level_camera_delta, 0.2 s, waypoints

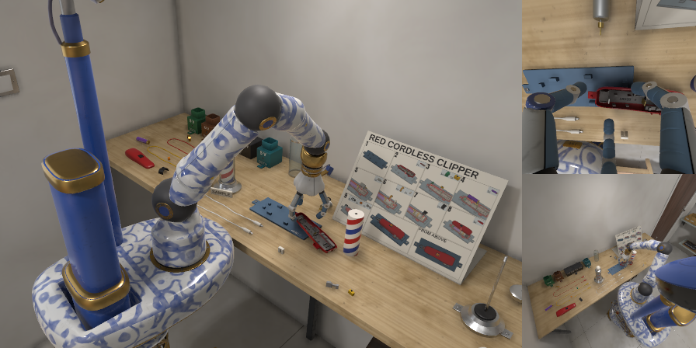R 145 808 1128, -6 99 9, 23 10 -97, 74, tips 0 -45 147, 39 22 147, -39 23 147. Base. Camera 872, 1 52 86, 100 -1 0

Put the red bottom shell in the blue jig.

R526500466506508505499t500501500i500500500m500499500 B500500500
